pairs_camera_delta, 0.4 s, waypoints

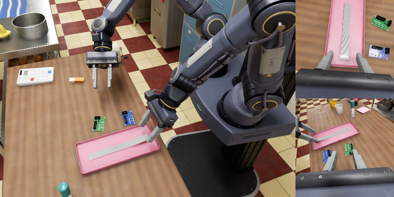R -163 -49 902, 3 97 -23, -100 3 -1, 40. L -4 108 837, -51 74 44, -37 -65 67, 60. Camera 1526, 1 -72 -70

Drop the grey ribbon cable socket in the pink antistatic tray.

R: position x=+0 y=-1 z=+0 rotation rx=-0.3 ry=+0.0 rz=-0.3 | L: position x=-29 y=-47 z=-60 rotation rx=-2.6 ry=-4.5 rz=+4.9
